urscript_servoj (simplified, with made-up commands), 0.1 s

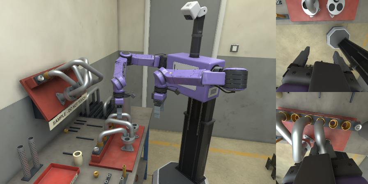R joints 98 39 71 95 -59 -85 109, 532 -144 975, 3 6 -100, -50 -86 -7, 27. L joints 109 35 75 117 -48 -96 48, 404 72 1051, 0 0 -100, -87 -50 0, 81. Torso joints 821. Base. Camera 1061 717 1523, -57 -74 -36, -79 61 2
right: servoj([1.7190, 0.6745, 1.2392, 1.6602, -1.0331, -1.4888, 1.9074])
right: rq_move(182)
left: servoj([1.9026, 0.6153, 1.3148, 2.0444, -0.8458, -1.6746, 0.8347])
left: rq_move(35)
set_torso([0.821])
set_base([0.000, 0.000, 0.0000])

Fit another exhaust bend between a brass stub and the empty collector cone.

right: servoj([1.7163, 0.6738, 1.2399, 1.6602, -1.0395, -1.4814, 1.9076])
right: rq_move(255)
left: servoj([1.9025, 0.6170, 1.3151, 2.0451, -0.8457, -1.6745, 0.8339])
